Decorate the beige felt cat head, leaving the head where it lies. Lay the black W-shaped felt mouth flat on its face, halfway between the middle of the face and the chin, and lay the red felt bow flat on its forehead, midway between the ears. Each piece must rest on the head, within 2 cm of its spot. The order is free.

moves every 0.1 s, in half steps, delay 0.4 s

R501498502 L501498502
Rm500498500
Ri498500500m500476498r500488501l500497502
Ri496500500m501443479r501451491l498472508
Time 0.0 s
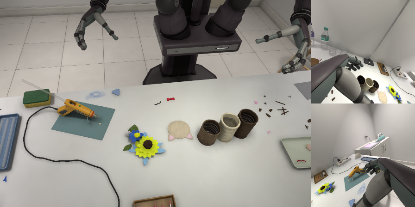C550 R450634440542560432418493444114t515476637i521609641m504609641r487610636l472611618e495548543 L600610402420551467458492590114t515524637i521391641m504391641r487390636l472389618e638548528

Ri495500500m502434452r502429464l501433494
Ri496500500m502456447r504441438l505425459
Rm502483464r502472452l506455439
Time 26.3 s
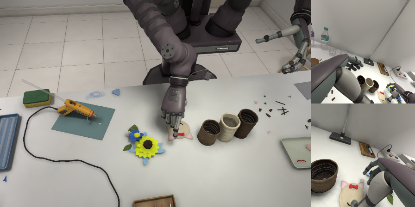C550 R529666366514598487466493406061t515491639i515599641m506535580r491532570l478532563e476582466 L600610402420551467458492590114t515524637i521391641m504391641r487390636l472389618e638548528

R484474535480536477500
R482476537478536476500t500499500
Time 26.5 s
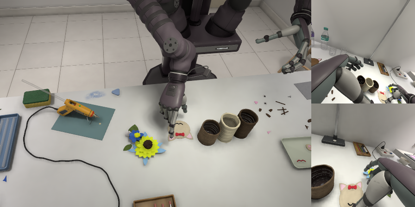C550 R528663367518596481455491411080t517477638i515609640m506535580r491532570l478532563e476579469 L600610402420551467458492590114t515524637i521391641m504391641r487390636l472389618e638548528

R480476538478534476500
R481478540477532474500
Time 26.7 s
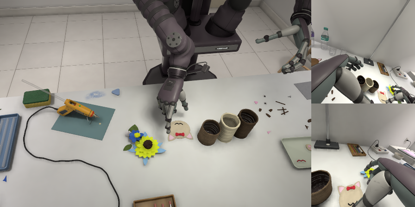C550 R527661369522594474444490418081t516476638i515610640m506535580r491532570l478532563e476576472 L600610402420551467458492590114t515524637i521391641m504391641r487390636l472389618e638548528

R482480541477530474500
R480482544476530472500
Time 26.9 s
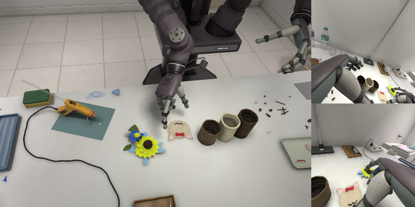C550 R525659372525591465435489425081t515476637i515610640m506535580r491532570l478532563e476573475 L600610402420551467458492590114t515524637i521391641m504391641r487390636l472389618e638548528

R478482545474530470500
R478482545474528470500
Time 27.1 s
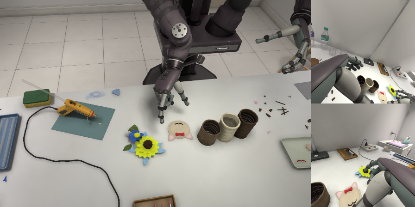C550 R524657374527586457427489432082t515475637i515610640m506535580r491532570l478532563e477570478 L600610402420551467458492590114t515524637i521391641m504391641r487390636l472389618e638548528

R480484542476524472500e499484532
R484488535483518478500
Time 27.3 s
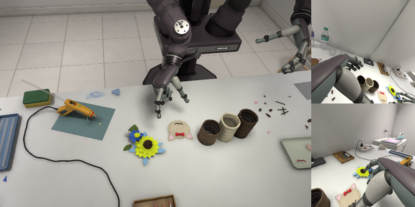C550 R522655377529581449421491440082t515475637i515610640m506535580r491532570l478532563e477567482 L600610402420551467458492590114t515524637i521391641m504391641r487390636l472389618e638548528

hold
R497496509
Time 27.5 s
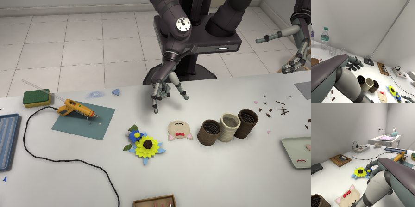C550 R521653380531574440415493448082t515475637i515610640m506535580r491532570l478532563e478564485 L600610402420551467458492590114t515524637i521391641m504391641r487390636l472389618e638548528

R499498503497502499500
hold
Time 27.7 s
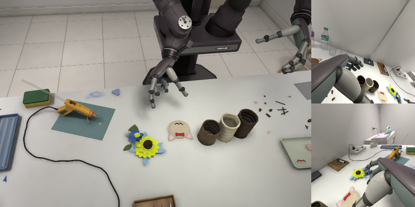C550 R519651384532567433411497454082t515475637i515610640m506535580r491532570l478532563e478563488 L600610402420551467458492590114t515524637i521391641m504391641r487390636l472389618e638548528

hold
hold
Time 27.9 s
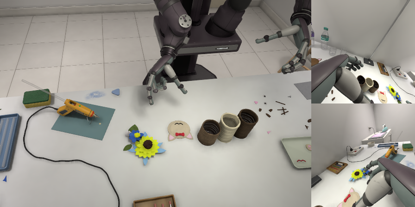C550 R518650386533562429409500458082t515475637i515610640m506535580r491532570l478532563e478562490 L600610402420551467458492590114t515524637i521391641m504391641r487390636l472389618e638548528

hold
hold
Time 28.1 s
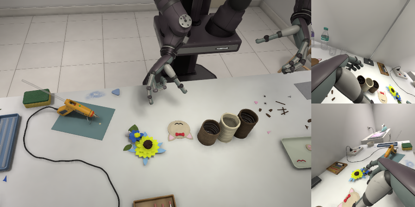C550 R518650386533562429409500459082t515475637i515610640m506535580r491532570l478532563e478562490 L600610402420551467458492590114t515524637i521391641m504391641r487390636l472389618e638548528

hold
hold
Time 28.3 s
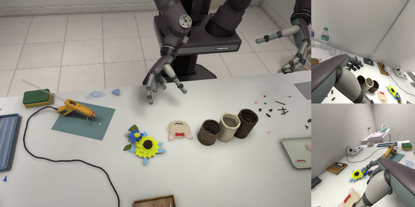C550 R518650386532562428409500459082t515475637i515610640m506535580r491532570l478532563e478562490 L600610402420551467458492590114t515524637i521391641m504391641r487390636l472389618e638548528

hold
hold
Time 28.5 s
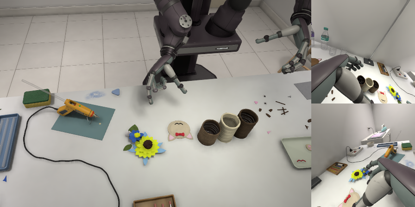C550 R518650386532562428409500459082t515475637i515610640m506535580r491532570l478532563e478562490 L600610402420551467458492590114t515524637i521391641m504391641r487390636l472389618e638548528

hold
hold
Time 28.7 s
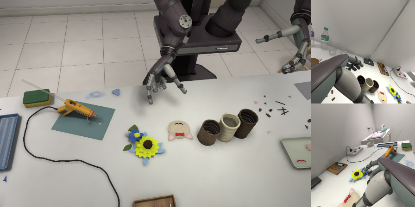C550 R518650386532562428409500459082t515475637i515610640m506535580r491532570l478532563e478562490 L600610402420551467458492590114t515524637i521391641m504391641r487390636l472389618e638548528

hold
hold
